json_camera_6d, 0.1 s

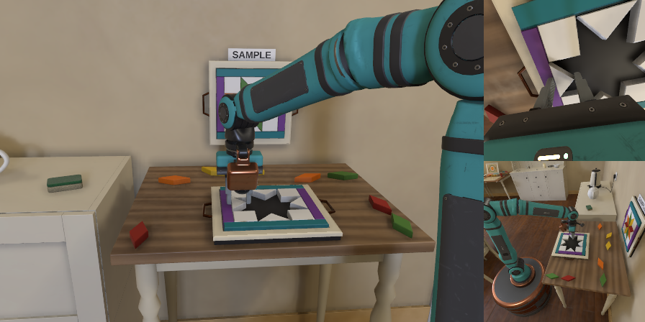R -8 95 916, -1 95 31, 100 -2 10, 38. Base. Camera 424, 1 -95 -31
{"arm": {"position": [-0.008, 0.095, 0.916], "rotation": [-0.096, -0.314, 0.945, 0.995, -0.017, 0.096], "gripper": 0.038}, "base": [0.000, 0.000, 0.000]}

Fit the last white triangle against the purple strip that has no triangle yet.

{"arm": {"position": [-0.008, 0.096, 0.915], "rotation": [-0.096, -0.313, 0.945, 0.995, -0.017, 0.095], "gripper": 0.052}, "base": [0.000, 0.000, 0.000]}
